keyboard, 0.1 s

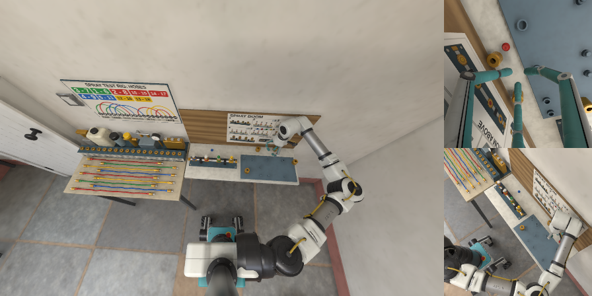R 334 920 472, 0 100 6, -82 3 -57, 26, tips 0 -19 200, 17 10 200, -17 10 200. Base. Camera 980, 0 88 47, 100 1 0

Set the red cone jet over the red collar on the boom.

> d12 f7 w2 x1
